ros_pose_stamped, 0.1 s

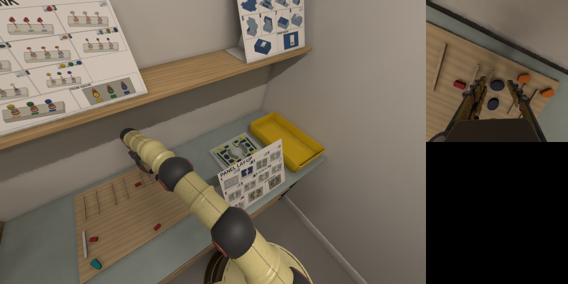R 465 709 64, 0 -1 -100, 94 -34 0, 53. Base. Camera 53 218 903, 63 12 -77, 19 -98 1
pose: {position: {x: 0.4652, y: 0.7094, z: 0.0636}, orientation: {x: 0.818, y: 0.575, z: -0.002, w: 0.002}}
gripper: {position: 0.0531}
base: {forward: 0.0000, left: 0.0000, turn_left: 0.000}

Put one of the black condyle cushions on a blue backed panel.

pose: {position: {x: 0.4603, y: 0.6952, z: 0.0567}, orientation: {x: 0.820, y: 0.572, z: 0.000, w: -0.002}}
base: {forward: 0.0001, left: -0.0001, turn_left: 0.000}
